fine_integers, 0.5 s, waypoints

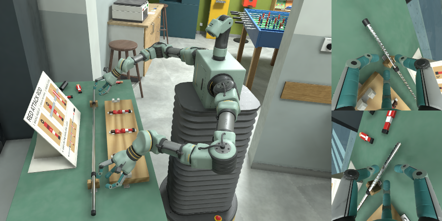R 654 -381 877, 70 6 -71, -71 -6 -70, 41, tips 0 -29 146, 25 14 147, -25 14 147. L 569 427 909, 69 6 -72, 72 6 69, 42, tips 0 29 147, 25 -14 147, -25 -15 147. Base. Camera 484 1179 1695, -15 -84 -53, -99 14 6
65412,-38132,87680,-18264,16804,-6938,4136,0,-2883,14641,2501,1398,14684,-2479,1416,14661,56925,42746,90907,17082,18518,7473,4201,0,2898,14655,2518,-1412,14664,-2518,-1474,14664,0,0,0

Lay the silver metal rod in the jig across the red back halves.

65426,-38126,87676,-18267,16805,-6944,4167,0,-2897,14701,2539,1406,14694,-2540,1406,14693,58298,46461,87846,16947,18487,7671,4248,0,2895,14595,2550,-1421,14673,-2546,-1500,14674,-2,21,3
